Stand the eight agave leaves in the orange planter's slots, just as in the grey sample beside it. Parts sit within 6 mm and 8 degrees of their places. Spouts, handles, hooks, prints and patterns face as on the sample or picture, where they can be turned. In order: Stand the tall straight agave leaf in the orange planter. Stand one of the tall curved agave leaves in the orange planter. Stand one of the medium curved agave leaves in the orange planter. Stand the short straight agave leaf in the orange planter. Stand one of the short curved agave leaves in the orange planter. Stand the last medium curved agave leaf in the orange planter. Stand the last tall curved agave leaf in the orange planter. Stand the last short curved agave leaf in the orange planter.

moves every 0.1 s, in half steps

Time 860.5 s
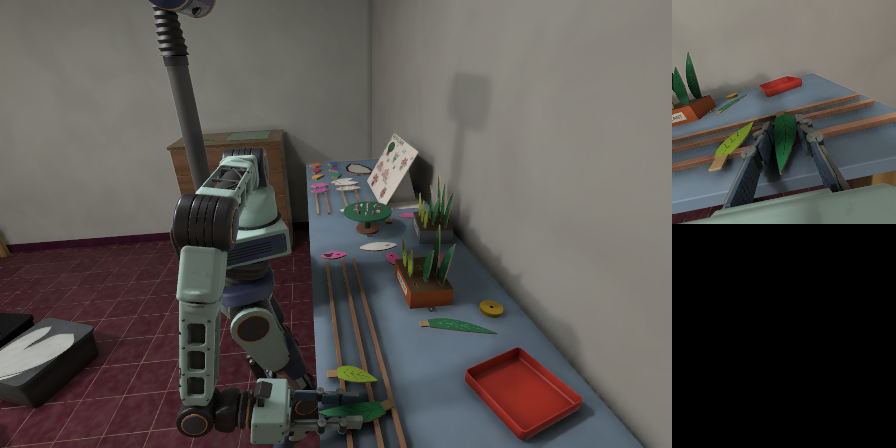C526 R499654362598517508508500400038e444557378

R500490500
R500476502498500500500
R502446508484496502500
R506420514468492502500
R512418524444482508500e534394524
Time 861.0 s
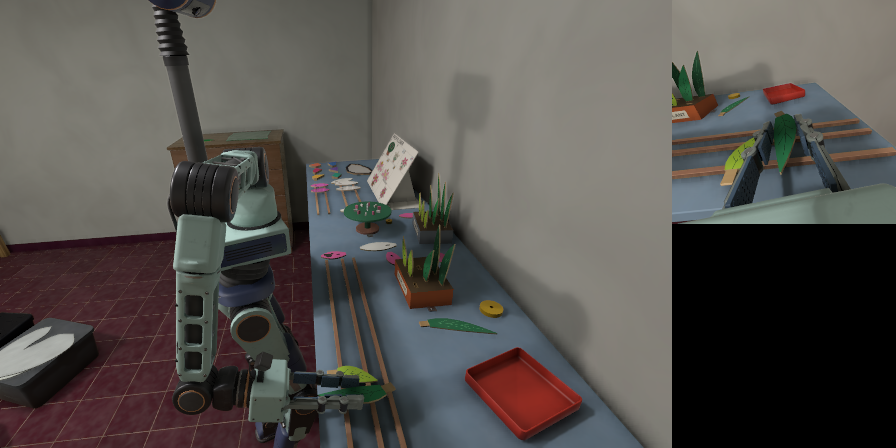C526 R500641364597521508512482402038e446545380

R518426536422474512500
R524434544414466516500
R524442546416462518500
R528446550416456518500
R528450552418452516500
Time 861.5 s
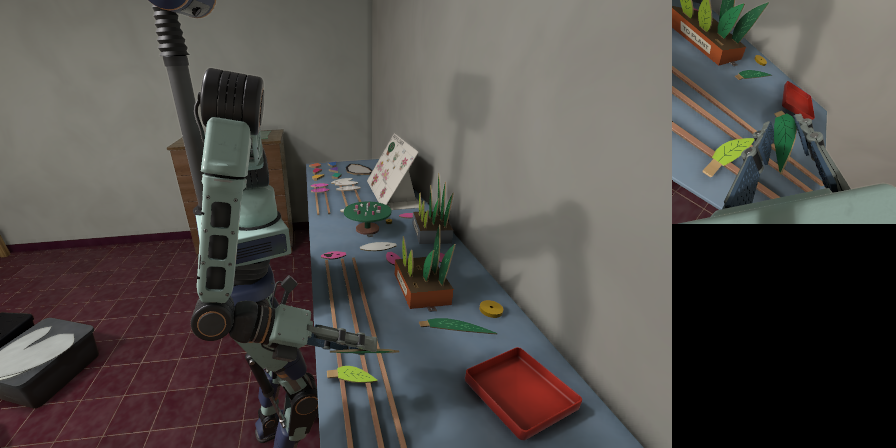C526 R506625375589543514543428445038e458513394

R530452556420448514500
R530454556422446512500
R532458558426440512500
R532460560428438512500
R532464560430434510500
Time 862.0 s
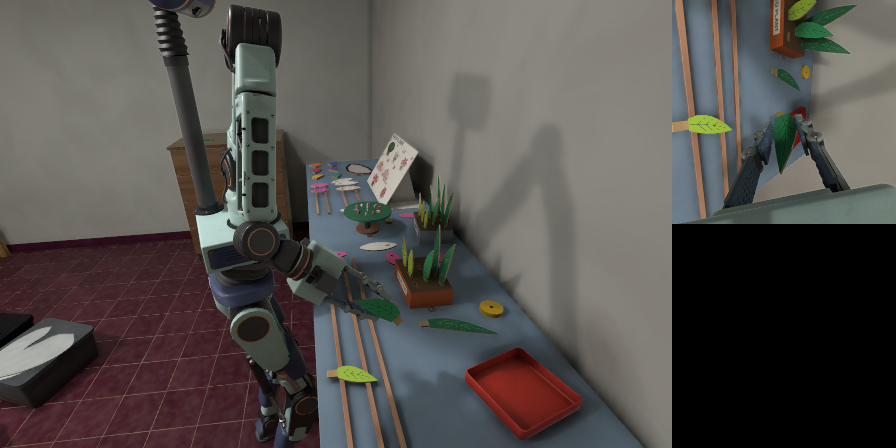C526 R515612392572567518557429542038e464489420

R532464564432430510500
R534466564434428510500
R534470564438426508500
R534472566442424508500
R534474566444422510500
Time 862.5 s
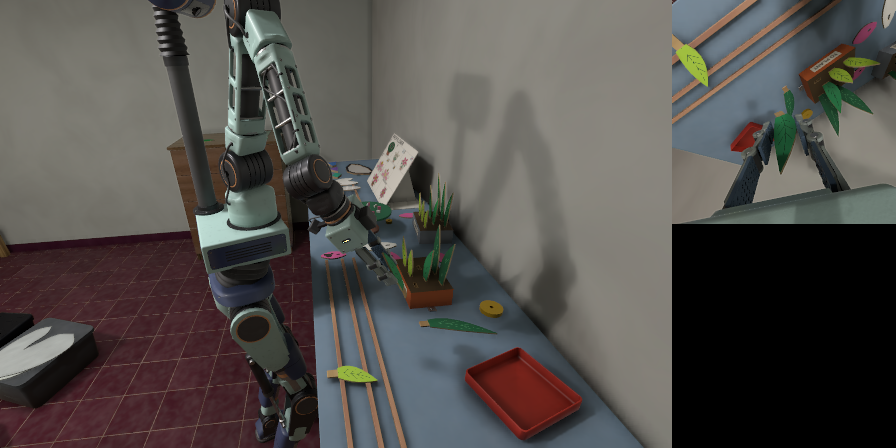C526 R524603410552584516507477597038e460477445

R536478566448418510500
R536480568450416510500
R536482568454414510500
R534484570456414510500
R536488570458412512500
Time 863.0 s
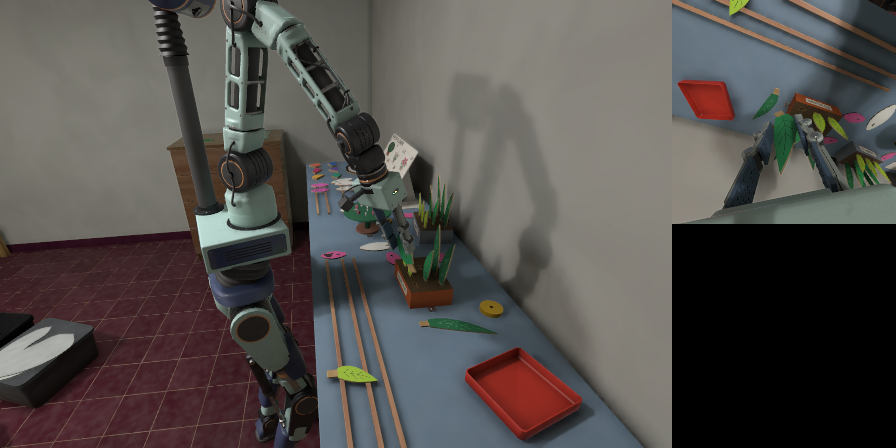C526 R534598429532594510432516571038e457473458

R536490570460410514500
R534494570464410516500
R534498570468410516500
R536502568470410518500
R536506568472408520500
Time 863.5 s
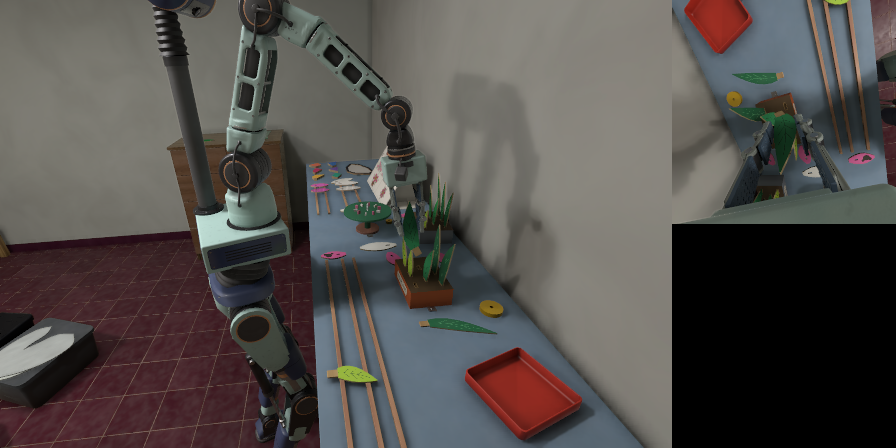C526 R544597448512599498402512487038e464475463

R536510570474406522500
R534516568476406524500
R534524566480408528500
R534530564482408530500
R534540558484408532500
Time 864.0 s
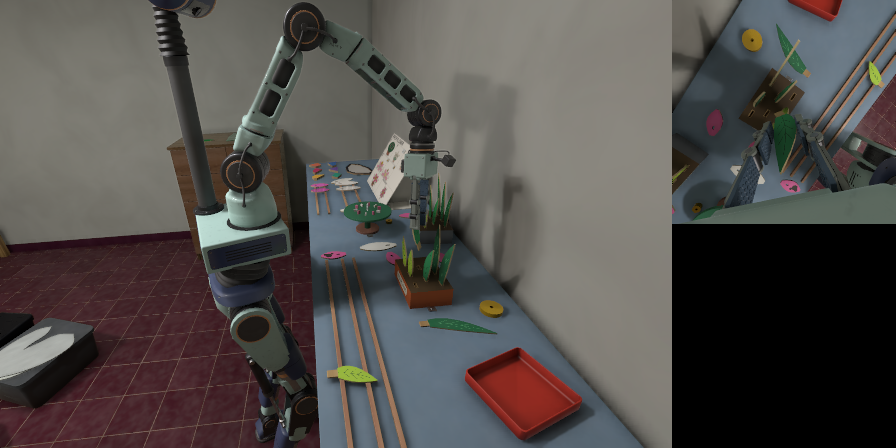C526 R553604466495598481451481415038e483483468

R530548550486412534500
R526558540488424532500
R520564528492442526500
R512552514496466516500
R506536504498486506500
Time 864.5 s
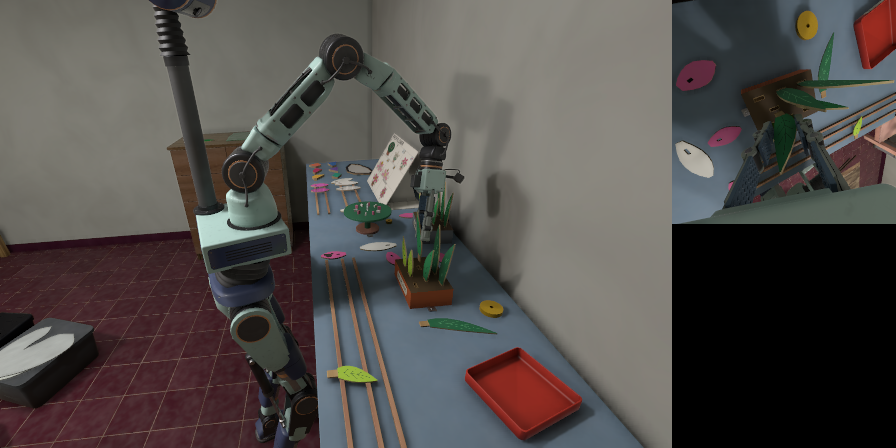C526 R559618474485593467508468406038e503498473

R502516500
R500504500502498500500
hold
hold
R500506500500502500500
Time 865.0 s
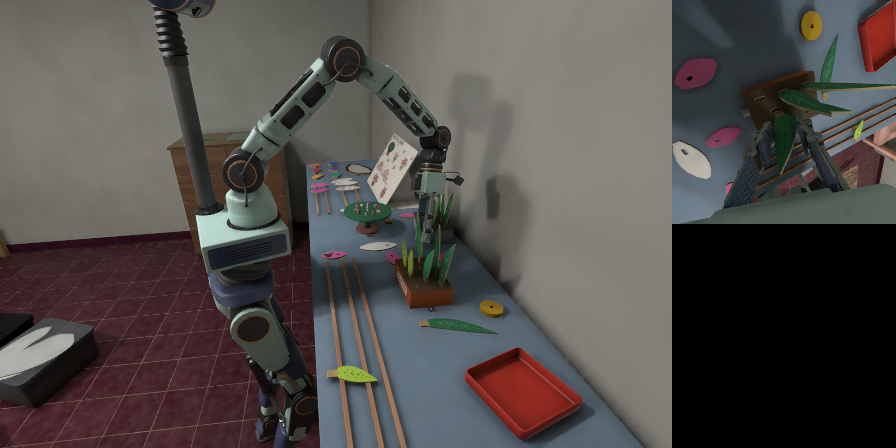C526 R559620474486594468510469405038e504499473

R500512500
R502514500500502500500
R502514500500502500500
R500514500
R500514500
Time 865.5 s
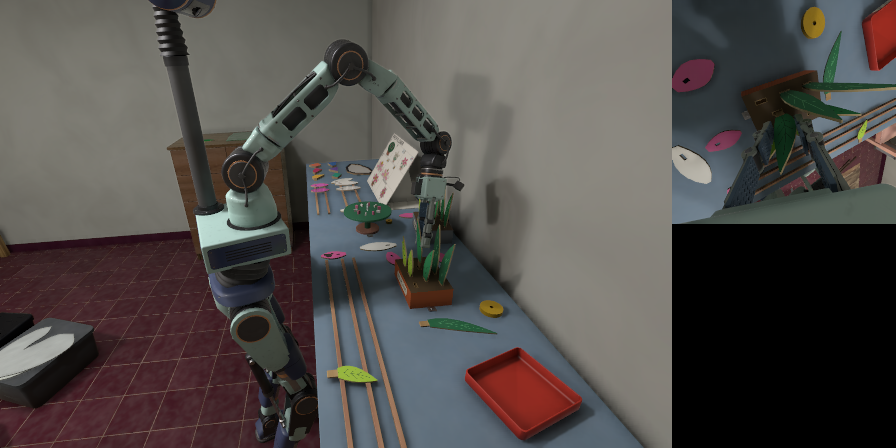C526 R559624474485593468508469405038e506501474

R500514500
R500516500
R500518500
R500520500
R500518500
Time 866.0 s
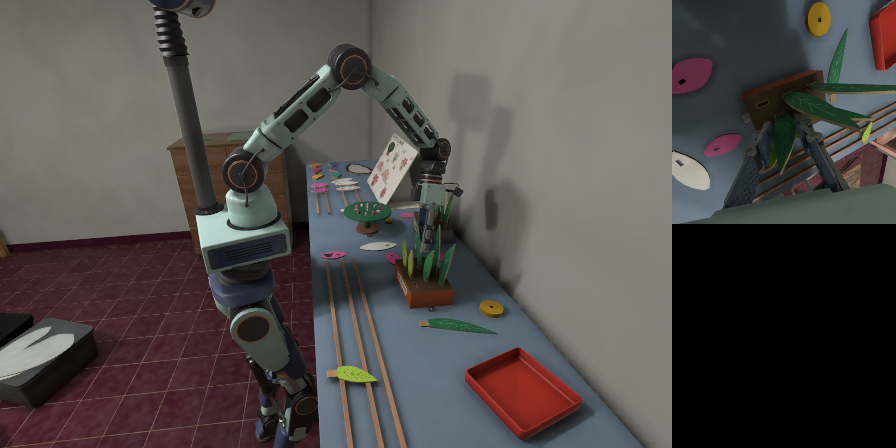C526 R559628474485593468508469405038e508503474

R500514498
R500508498
hold
hold
R500504500498500500510
R500504500498500500508
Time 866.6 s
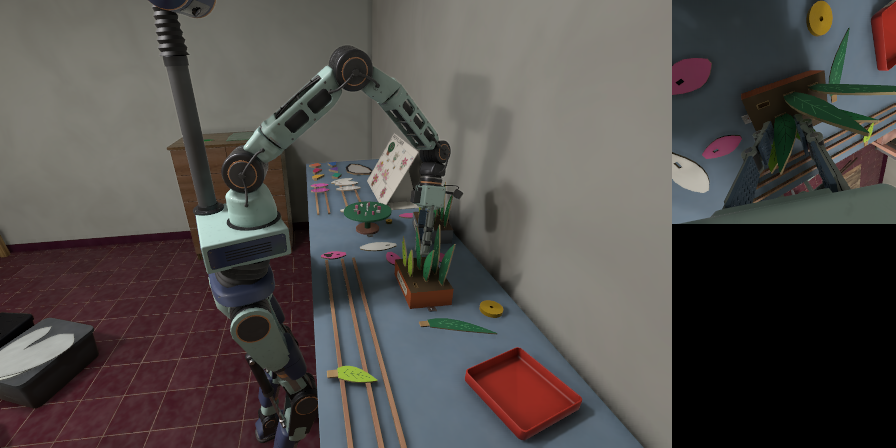C526 R559630474485593467508468406038e509504474

hold
hold
R498494502
R498484504
R498470510
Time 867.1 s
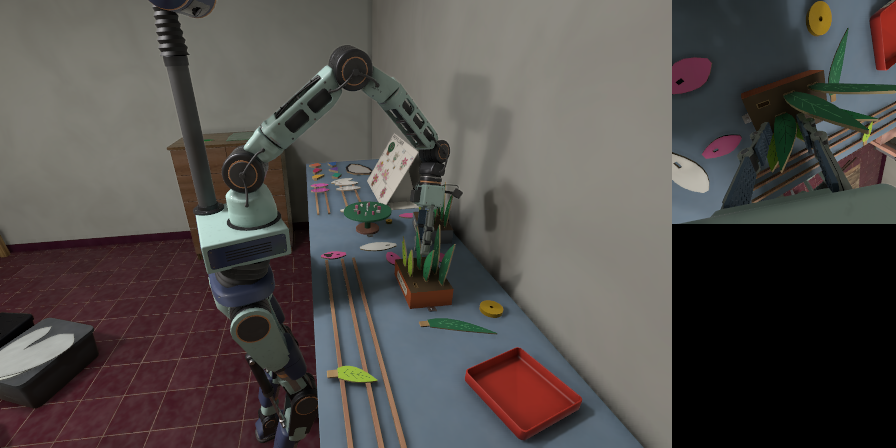C526 R559629475485593467508468406046e508504475

R498454514
R498436520500506498500
R496420524498516494500
R492410516496536484500
R482412500492558470500
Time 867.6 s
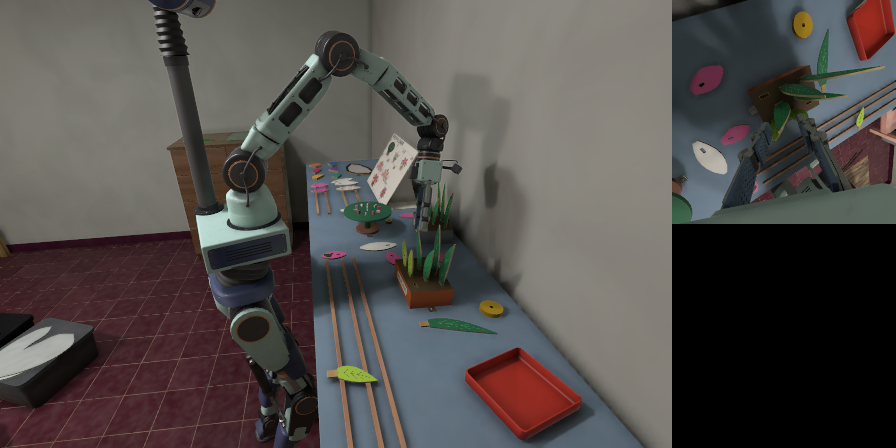C526 R558610479487594468493466406046e499494476

R470428476490572460500
R460450452492578454500
R460474430498578450500
R462496418502580448500
R470514412506582448507
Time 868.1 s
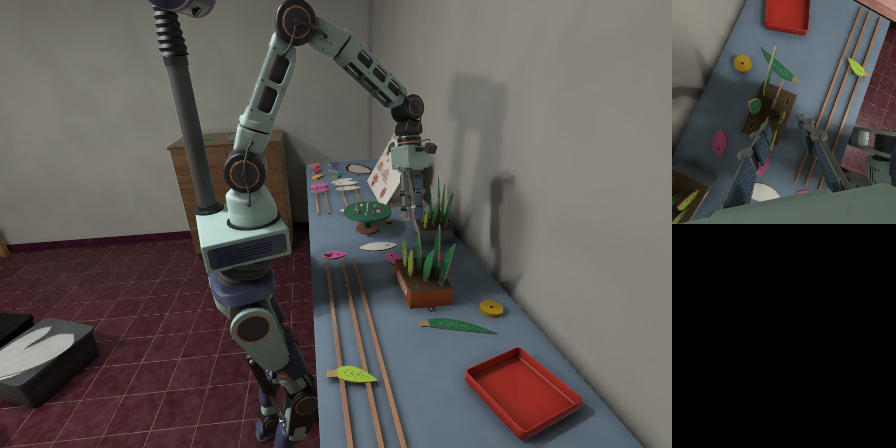C526 R548599465505594467421484441046e476479474

R480528412510580448500
R488538414516580450500
R496544416520580450500
R508550420526580452500
R518556426530578452500
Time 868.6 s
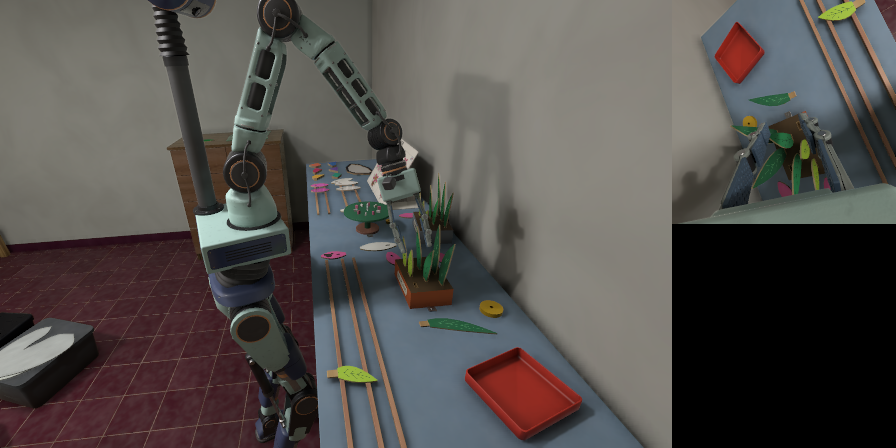C526 R546609442526592470406531515053e472477472

R526560428534578454500
R534562436540578454500
R542564440544576458500
R550568448548574460500
R554572458552574462500
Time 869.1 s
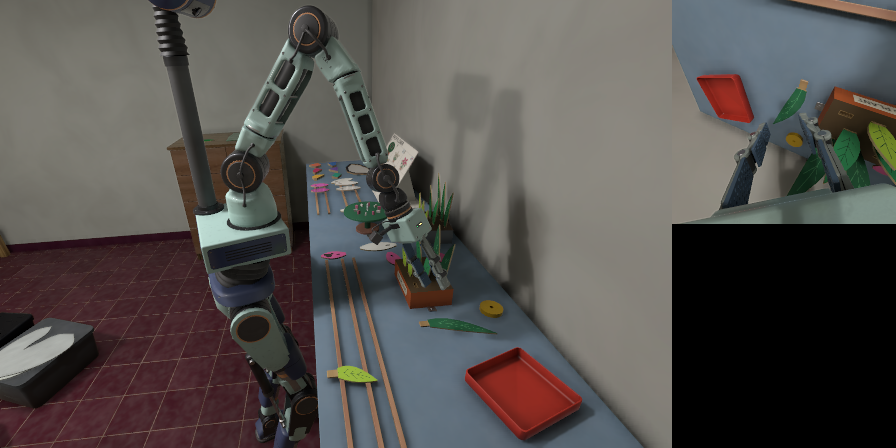C526 R555627424544587479461540583053e490487462

R558572470556572464500
R556570484552566468500
R552570498546556476500
R540558510532538486500
R526540510516520494500
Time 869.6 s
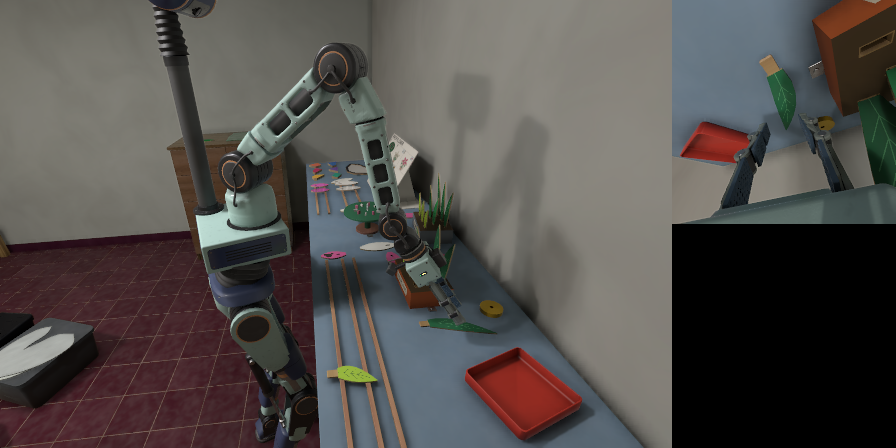C526 R568645421556582487520502598053e503504441

R512522510
R506510506
R502502502500500500500
hold
hold
hold
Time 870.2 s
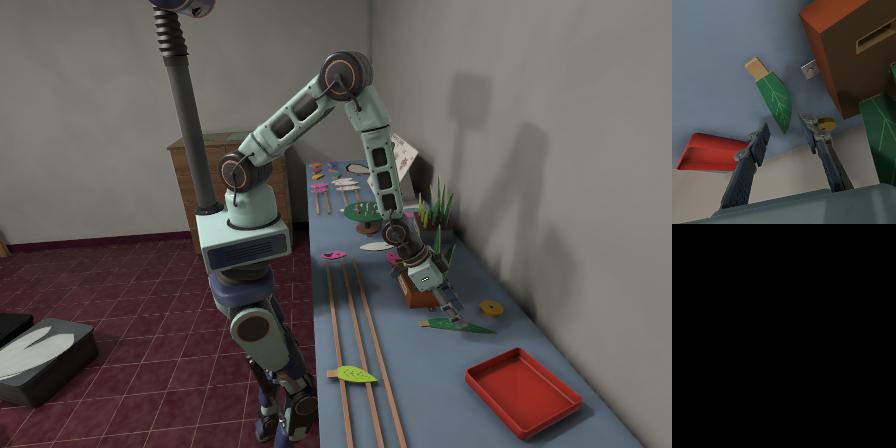C526 R570648422556582487524500597053e505507441

R498512502500502500500
R498522502
R500526502500502500500
R500524500
R500514500
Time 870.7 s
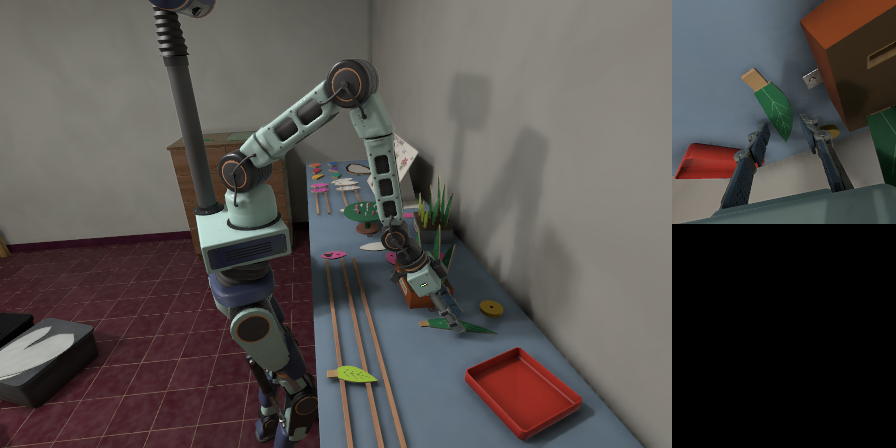C526 R570654422556582486525499597053e509511441

R500504500
hold
R500504500500500500490
R500504500500500500490
R500504500500500502490
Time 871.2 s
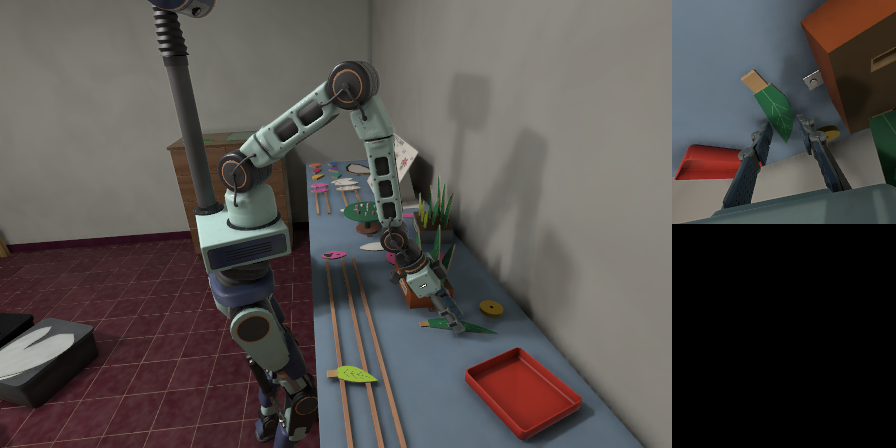C526 R570654422556582486525500597043e509511441

R500504500500500502489
hold
hold
hold
R498504498500500500493
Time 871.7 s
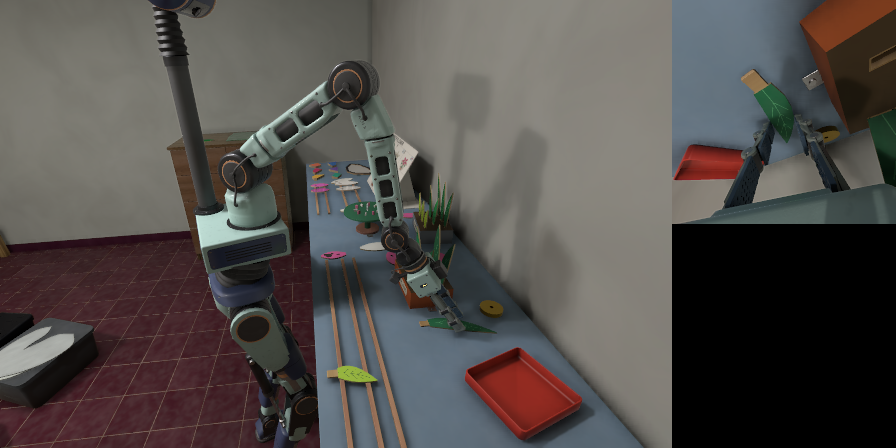C526 R570654423556582486525500597037e509511441

hold
hold
R498494498
R496482498
R488464498500504502500
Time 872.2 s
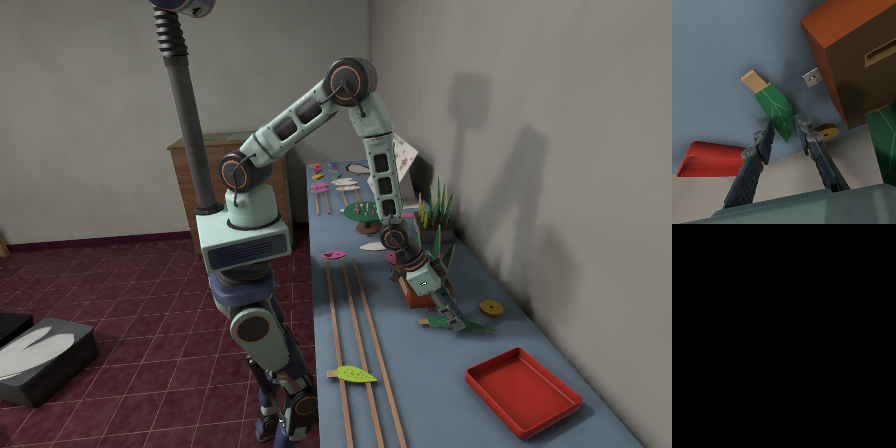C526 R569651422556582486525500597037e508510441

R472454496500514502500
R454450488498538504500
R438452480498562506500
R432456470496578504500
R428462458496584500500
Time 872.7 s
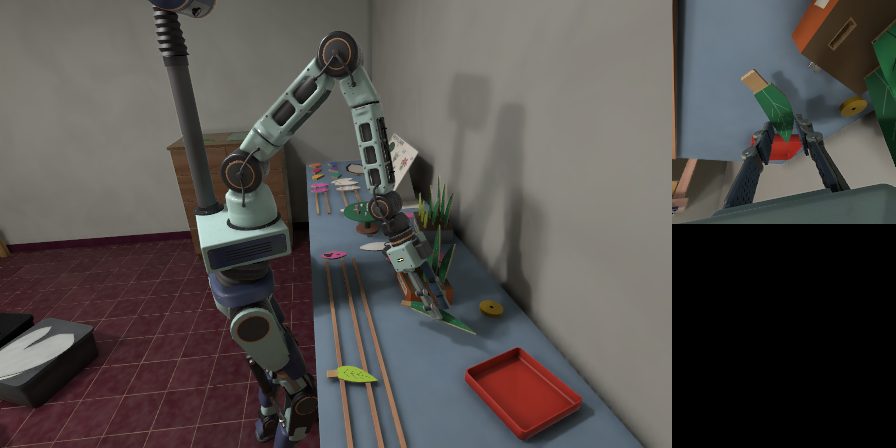C526 R554638416539583461568502573037e503498463

R430468446498586494500
R428478438500588490500
R428486430500588488500
R436492428502586486500
R442496422504586484500
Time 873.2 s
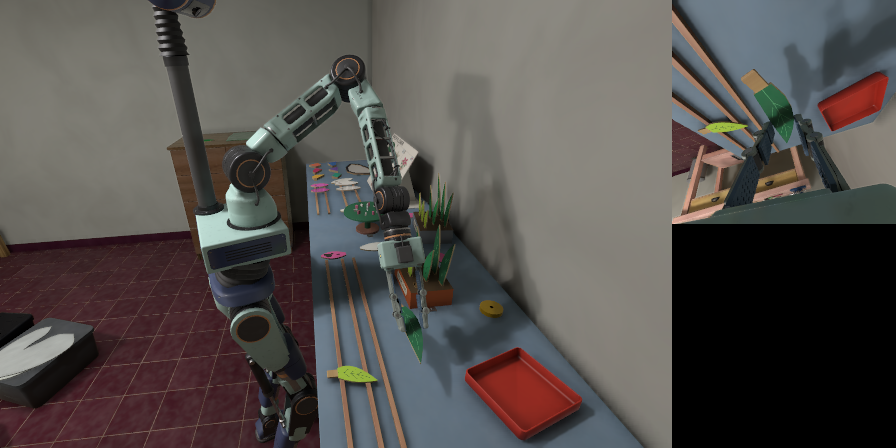C526 R534633398506582443600492499037e509511496

R442500418504586486500
R438508418506586488500
R436516418508588492500
R438522420510586496500
R440528426512586502500e546588374
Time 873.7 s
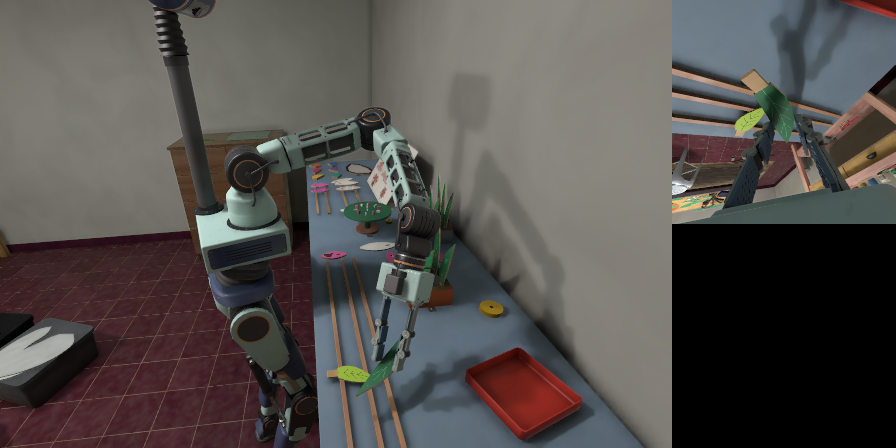C526 R518637376470586459566488426037e525543489

R444532436512582506500e530578362
R444534444510578512500e514572352
R450534454508566514500e500566362
R456536464508554514500
R466530476504532510500
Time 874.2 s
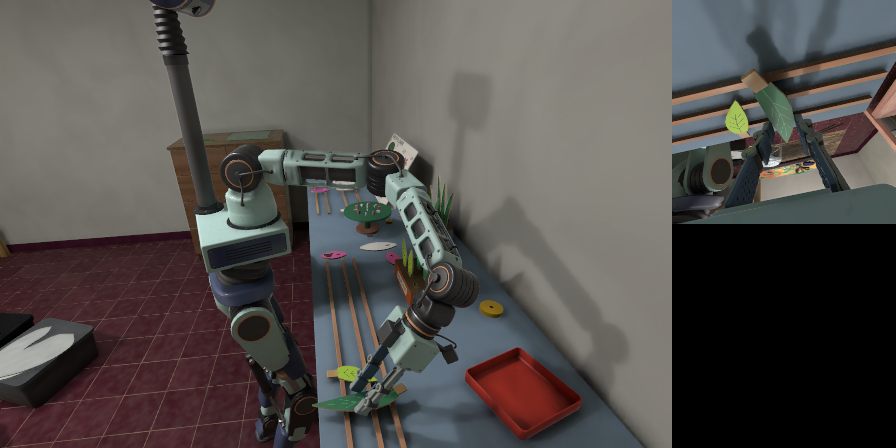C526 R504646362443582495510500400037e527563451

R476522486502514504500
R488512496
hold
hold
R502498500500500502500
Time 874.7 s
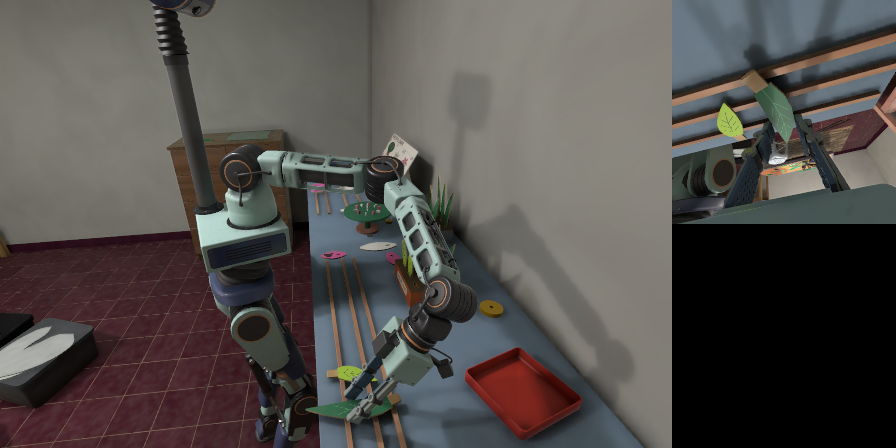C526 R502648361443582497507501400037e526565446

R500500500
hold
hold
hold
R502504502
R500514502
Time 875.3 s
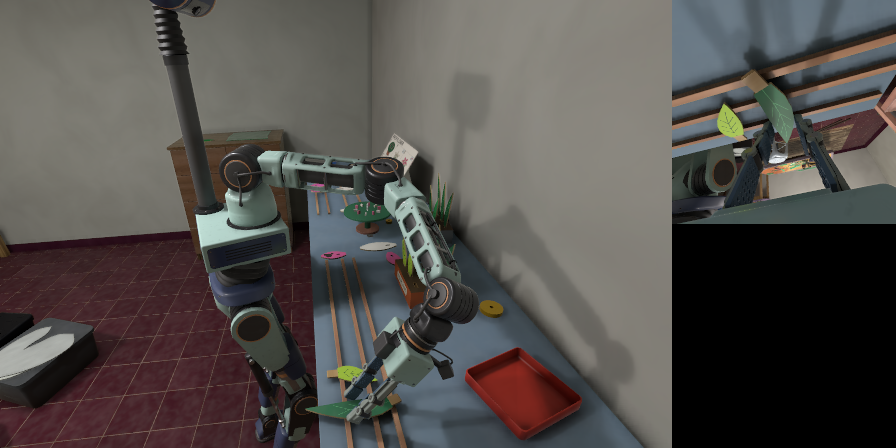C526 R502649362442581497506501400037e526566446

R500522500500502500515
R500516498
R500506500
hold
hold
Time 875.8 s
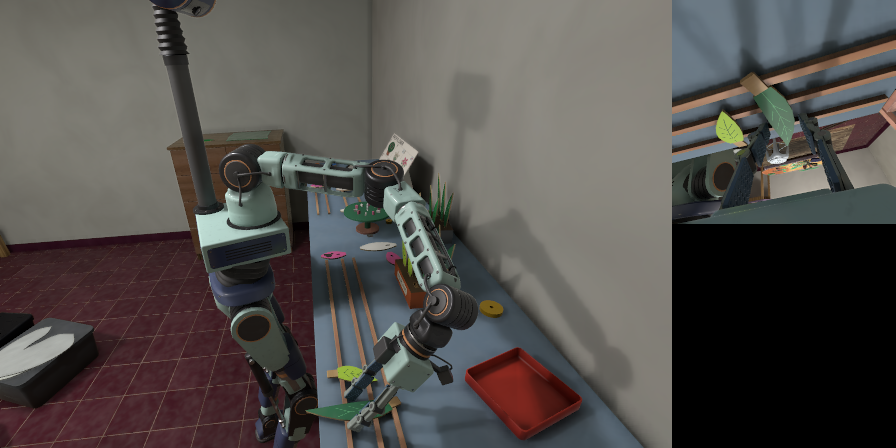C526 R502652362442581497506501400052e526568445

hold
R500496500500500492500
R498492500500500480500
R498490500502500466500
R498492500502498454500e498424494
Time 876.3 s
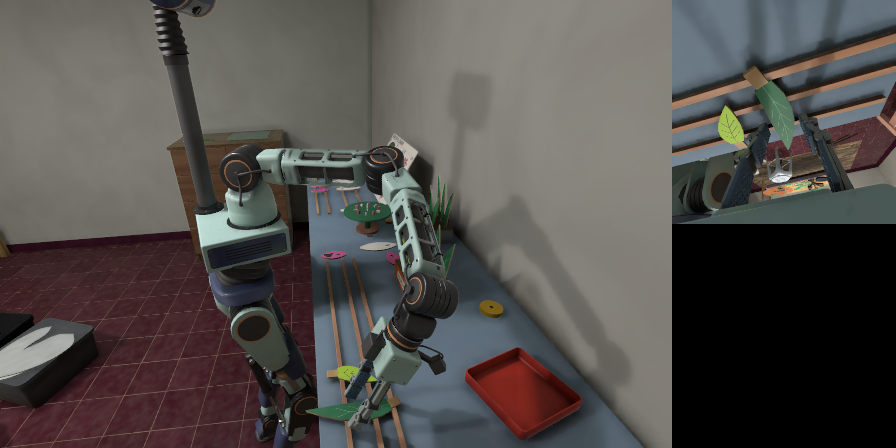C526 R502650362459591498506501400052e526560446

R498494498502500446500e488412480
R498496500504500444500
R496496498504500444500
R496496498504500444500e454422432
R496498500504500444500
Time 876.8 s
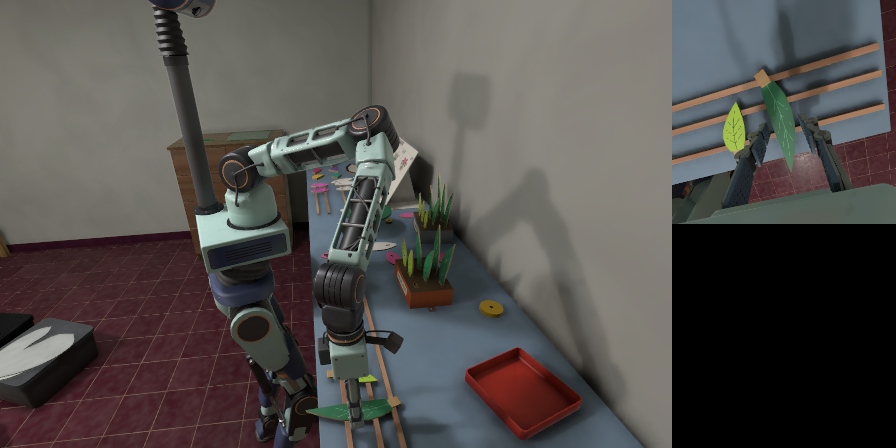C526 R501650362511599501506500400052e518536434

R496500500504500444500
R496500498504498444500e436478408
R496500498504498444500
R498502498504500444500
R496502498502500444500
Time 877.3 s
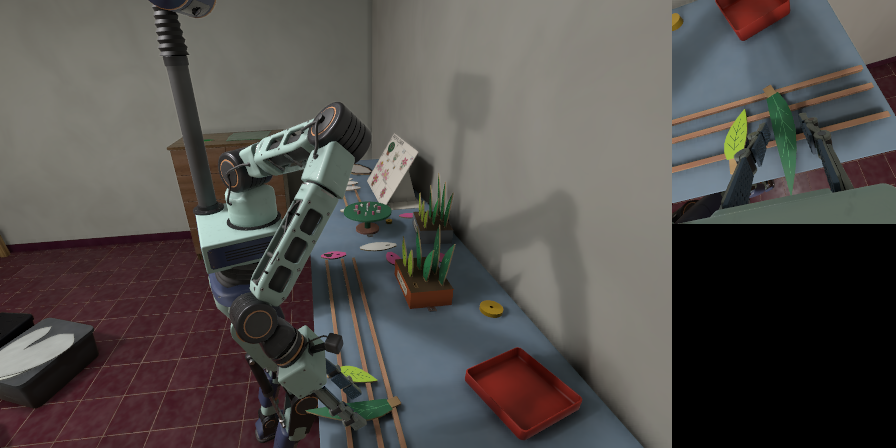C526 R500650362560580504506500400052e500531409

R496502500502500442500e420552408
R496504500504498442500
R496506500504498444500
R496504502504500446500
R496504502504500450500e408574446
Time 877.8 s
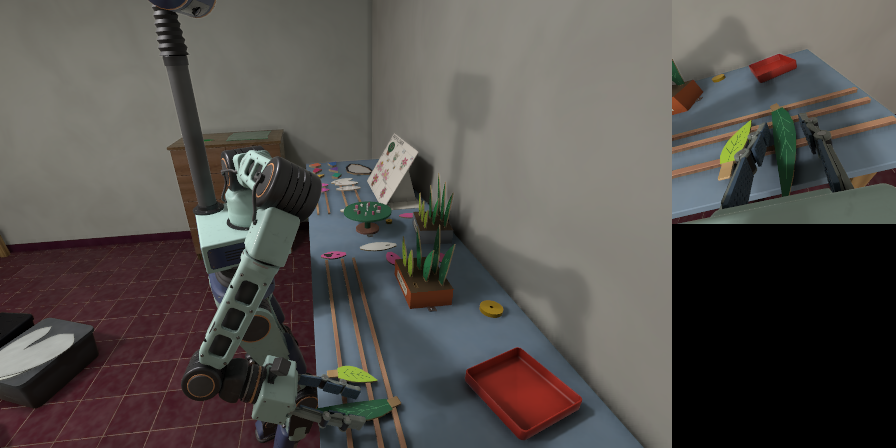C526 R500651362592538505506500400052e477548387

R498504502502500456500e398562454
R498502500502500468500
R498502500502500480500e454528486
hold
hold
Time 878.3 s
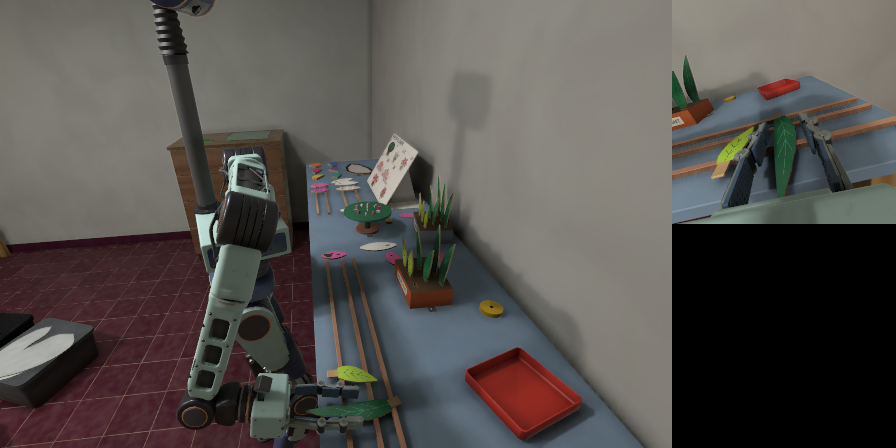C526 R499652361598517505505500400052e460559380

hold
hold
R498500502500496500500e492500498
R496502504500494500500e484502496
R496508502e482502496
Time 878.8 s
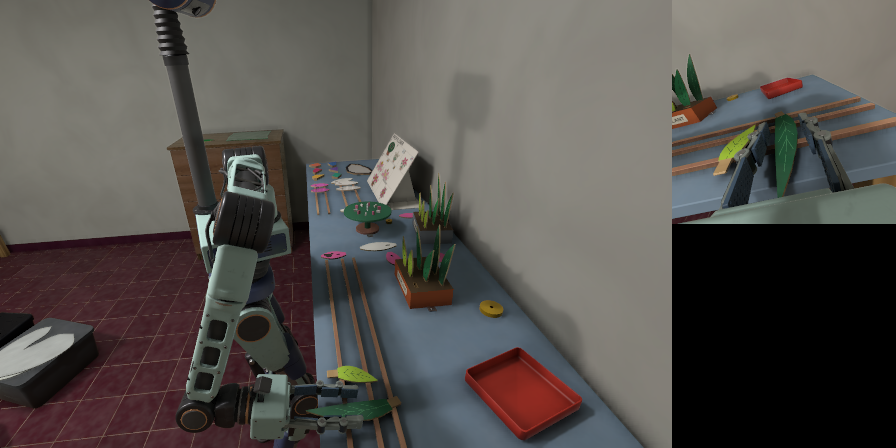C526 R499652362598517508508500400052e458559380

R498514500e480506496
R500512500
hold
hold
R500500500500500500480
hold
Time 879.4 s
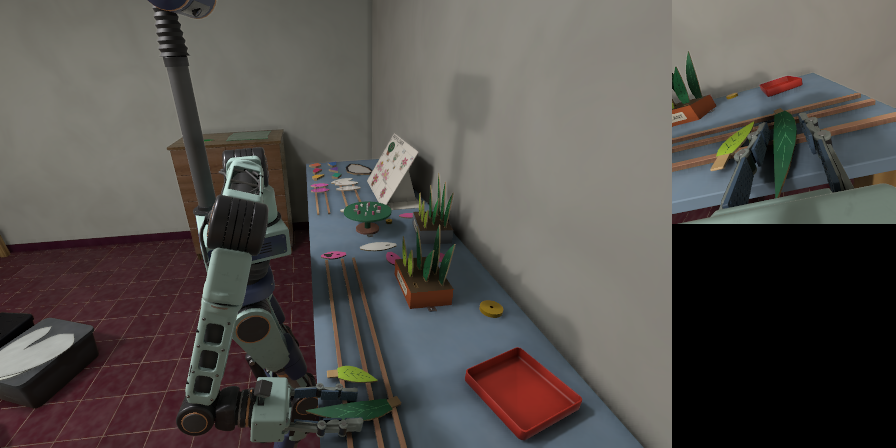C526 R499654362598517508508500400052e456560380

hold
hold
hold
hold
R500500500500500500492
hold
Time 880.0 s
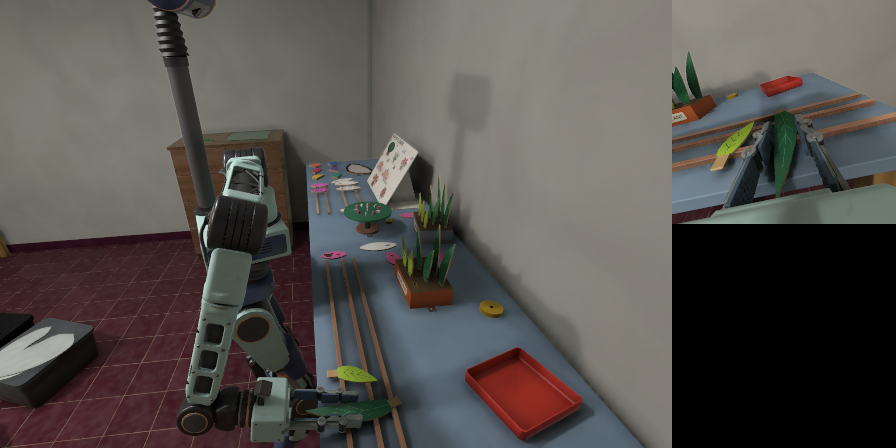C526 R499654362598517508508500400038e456560380

hold
hold
hold
R500490500e496488496
R498476502498500500500e486472498
R498456516492496502500e488440502
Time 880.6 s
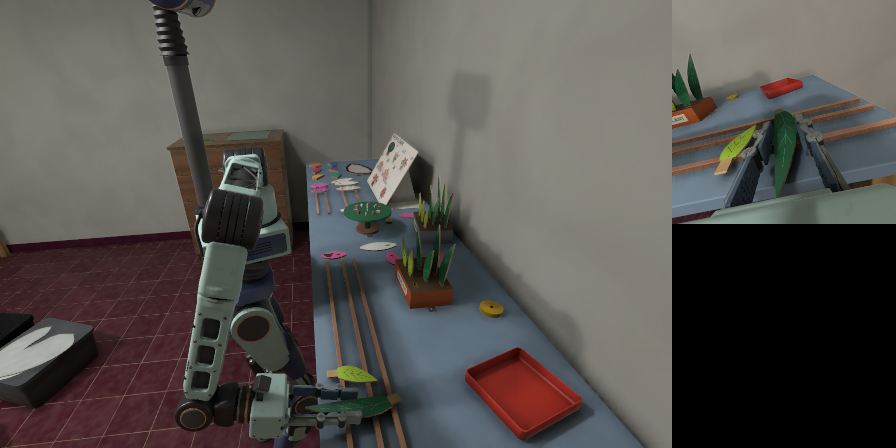C526 R499650363598518508508499400037e454557379

R498436532480492504500
R498424544456484510500
R502422554434474516500
R506424558422466516500
R508428556420460514500
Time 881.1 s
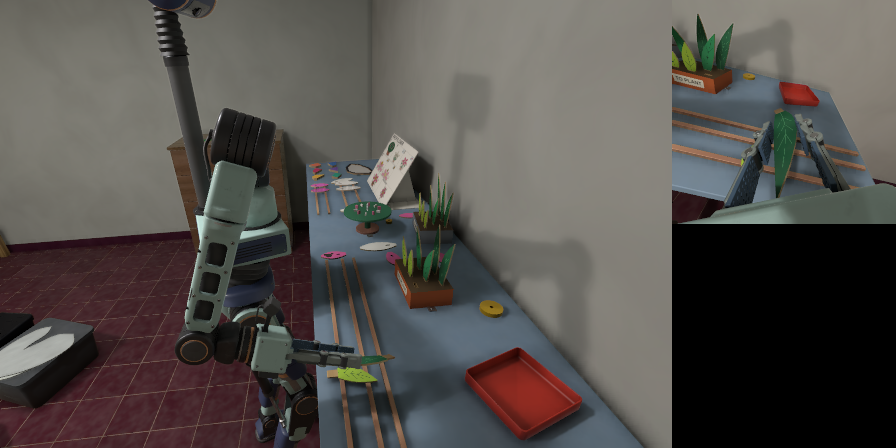C526 R499630376593535513530451418037e461528388

R510434554420456514500
R512436556420454512500
R516438560424450512500
R518440560426446510500
R522442562428444508500
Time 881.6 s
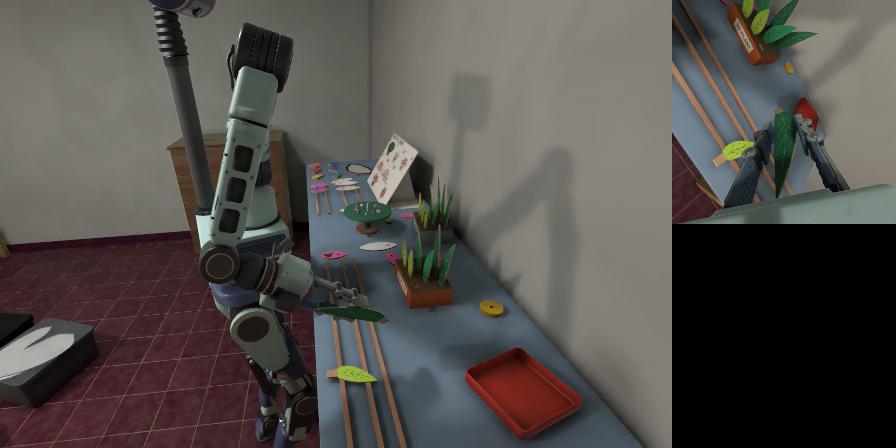C526 R503613392580558519560420492037e469498412

R524446562430442508500
R526448564432438508500
R528450564434436506500
R532454566438432506500
R534458566440432506500
